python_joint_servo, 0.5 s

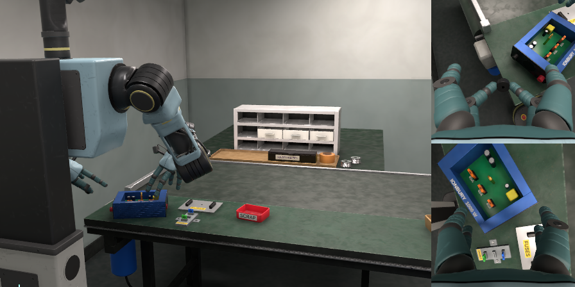R joints 30 12 -32 81 44 -93 44, 491 -60 89, -4 34 -94, 98 -19 -11, 112, tips 19 -66 131, 19 67 131, -19 66 131, -19 -66 131. L joints -18 53 -22 128 19 -42 115, 420 194 100, 64 -30 -71, -43 -90 0, 112, tips 19 75 127, 19 -75 127, -19 -18 130, -19 18 130. Torso joints 742. Base. Camera -918 -730 591, 92 31 -22, 31 -95 -2
right.servo_j([0.530, 0.203, -0.563, 1.416, 0.761, -1.619, 0.774])
right.gripper.move(0.112)
right.move_thumb(0.019, -0.066, 0.131)
right.move_index(0.019, 0.067, 0.131)
right.move_middle(-0.019, 0.066, 0.131)
right.move_ring(-0.019, -0.066, 0.131)
left.servo_j([-0.309, 0.922, -0.384, 2.226, 0.323, -0.729, 2.013])
left.gripper.move(0.112)
left.move_thumb(0.019, 0.075, 0.127)
left.move_index(0.019, -0.075, 0.127)
left.move_middle(-0.019, -0.018, 0.130)
left.move_ring(-0.019, 0.018, 0.130)
torso.move(0.742)
base.move(0.000, 0.000, 0.000)

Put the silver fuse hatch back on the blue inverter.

right.servo_j([0.533, 0.178, -0.484, 1.368, 0.547, -1.641, 1.293])
right.move_index(0.019, 0.066, 0.131)
right.move_ring(-0.019, -0.066, 0.132)
left.move_middle(-0.019, -0.001, 0.123)
left.move_ring(-0.019, 0.001, 0.123)
